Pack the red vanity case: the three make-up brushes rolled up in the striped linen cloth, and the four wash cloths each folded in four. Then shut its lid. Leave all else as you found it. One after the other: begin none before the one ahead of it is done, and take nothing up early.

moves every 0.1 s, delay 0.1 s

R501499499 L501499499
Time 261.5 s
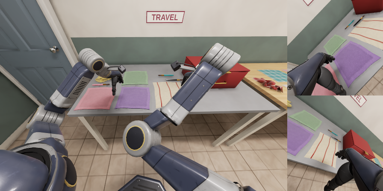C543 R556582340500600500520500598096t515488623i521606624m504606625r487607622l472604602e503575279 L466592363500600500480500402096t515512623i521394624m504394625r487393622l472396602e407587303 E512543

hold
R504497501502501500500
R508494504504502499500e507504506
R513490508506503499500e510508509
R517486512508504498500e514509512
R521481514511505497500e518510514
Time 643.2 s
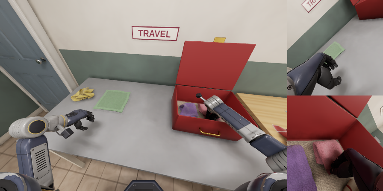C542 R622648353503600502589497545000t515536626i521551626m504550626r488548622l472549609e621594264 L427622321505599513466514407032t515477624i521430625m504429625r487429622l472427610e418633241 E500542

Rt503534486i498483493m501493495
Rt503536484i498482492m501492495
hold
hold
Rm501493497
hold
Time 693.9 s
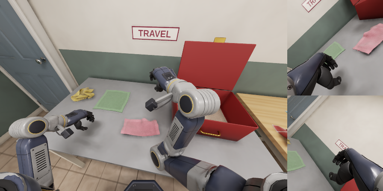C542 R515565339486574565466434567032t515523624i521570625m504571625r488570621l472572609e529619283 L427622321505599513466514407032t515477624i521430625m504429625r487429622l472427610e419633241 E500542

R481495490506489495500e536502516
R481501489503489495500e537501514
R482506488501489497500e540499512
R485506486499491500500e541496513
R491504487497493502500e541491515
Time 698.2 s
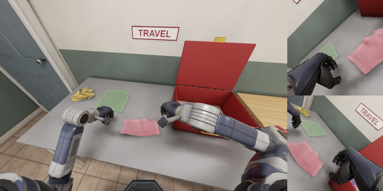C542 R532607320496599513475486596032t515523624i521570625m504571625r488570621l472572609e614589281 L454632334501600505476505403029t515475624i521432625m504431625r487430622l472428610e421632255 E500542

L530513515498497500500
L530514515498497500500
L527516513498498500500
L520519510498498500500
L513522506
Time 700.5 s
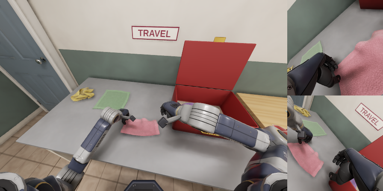C542 R532607320496599513475486596032t515523624i521570625m504571625r488570621l472572609e613589281 L473650344500600499482499402019t514471624i521436625m504437625r487437622l472435609e427633262 E500542

Li500505500m500505500r500506500l500505500
L499502499t500496500i500505500m500505500r500506500l501505500
Lt501495500i500505500m500505500r500506500l501505500
Li500505500m500506500r500506499l500505500
L500503499t500495500i500505500m500506500r500506499l500505500
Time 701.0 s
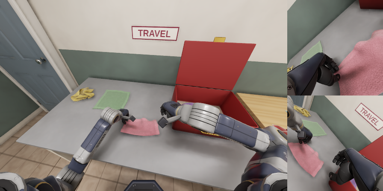C542 R532607320496599514475486596032t515523624i521570625m504571625r488570621l472572609e613589281 L472650344500600499482499402009t515467625i521443626m504444626r487446622l473442609e427633262 E500542

Lt500494500i500506500m500506500r500506500l500505500
L500502499t500499500i500506500m500507499l500505500
Li500507499m500507499l500505500
Lt501494499i500504499m500503499
Lt502480494i499509496m500505497
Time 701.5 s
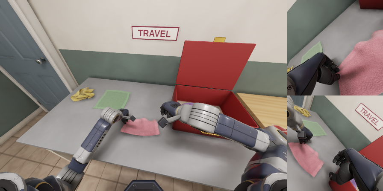C542 R532607320496599513475486596032t515523624i521570625m504571625r488570621l472572609e613589281 L473650344500600499482499402003t515467625i521449626m504450627r487453622l472450609e426633262 E500542

Lt504467487i498514493m501508495
Lt505459480i498520490m501511493
hold
hold
hold
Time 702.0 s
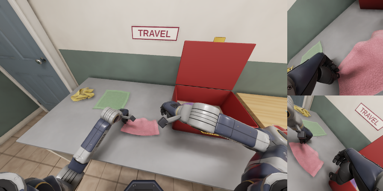C542 R532607320496599513475486596032t515523624i521570625m504571625r488570621l472572609e613589281 L473650344500600499482499402000t514463625i521448626m502451625r487453622l472451609e427633262 E500542

hold
Lm502510495
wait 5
L499503499
hold
hold
L499495499
L499490497
L499484495501500500500
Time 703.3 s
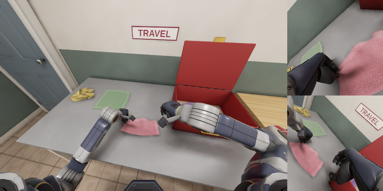C542 R532607320496599513475486596032t515523624i521570625m504571625r488570621l472572609e613589281 L472648343500600499482498402000t513462624i521448626m502451625r487453622l472451609e426632262 E500542

L499478493
L498476492502501500500
L496477490502501500500
L494477489502501500500
L494478488502502499500
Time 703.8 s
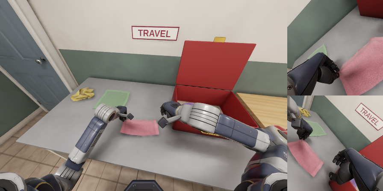C542 R532607320496599513475486596032t515523624i521570625m504571625r488570621l472572609e613589281 L471636339500600502481502402000t513462624i521448626m502451625r487453622l472451609e424631264 E500542

L493479485
L492481484501501500500e493497500
L493485487502501500500e493497499
L495490491e496499499
L497495495
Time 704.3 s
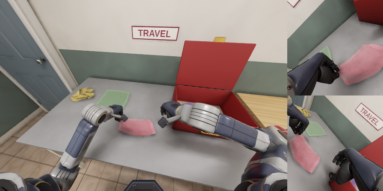C542 R532607320496599513475486596032t515523624i521570625m504571625r488570621l472572609e614589281 L467627332501600505479505402000t514462624i521448626m502451625r487453622l472451609e422630264 E500542

hold
hold
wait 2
L501491499501501500500
L501482500502501499500
L502474501503501499500
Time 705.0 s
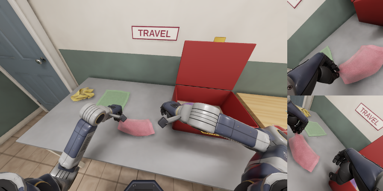C542 R532607320496599513475486596032t515523624i521570625m504571625r488570621l472572609e614589281 L467624332501600506478506403000t514462624i521448626m502451625r487453622l472451609e421629267 E500542

L503468501504501499500
L504466502504502499500
L504466503504502499500
L504466503504502499500
L504466503504502499500e495477525
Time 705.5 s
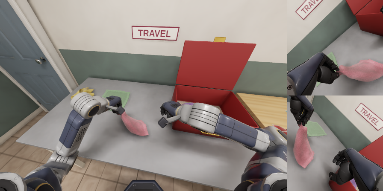C542 R532607320496599513475486596032t515523624i521570625m504571625r488570621l472572609e614589281 L469606334503599513476513404000t514462624i521447626m502451626r487453622l472451609e418618281 E500542

L505466504505502498500e496477523
L505467504505502498500e499478521
L506467505505503498500e497476519
L506466506505503498500e489469517
L506467506505503498500t506464482e483464514
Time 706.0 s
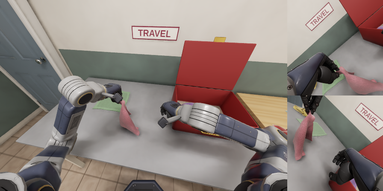C542 R532607320496599513475486596032t515523624i521570625m504571625r488570621l472572609e613589281 L472589337507598521472522406000t514462624i521447626m502451626r487453622l472451609e417608291 E500542

L506468506505503499500e488468512
L506467507505502499500e497474513
L507468507505502498500
L506475506504502498500
L504483504503502499500
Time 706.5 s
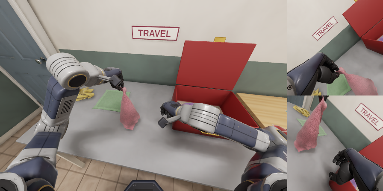C542 R532607320496599513475486596032t515523624i521570625m504571625r488570621l472572609e614589281 L476570342511595530468532411000t514461624i521447626m502451626r487453622l472451609e413589300 E500542

L501491501
L500497499
L500500499501500500500
hold
hold
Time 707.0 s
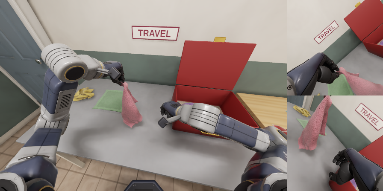C542 R532607320496599513475486596032t515523624i521570625m504571625r488570621l472572609e614589281 L477567343512594532467534412000t514461624i521447626m502451626r487453622l472451609e414588300 E500542

hold
hold
hold
hold
hold
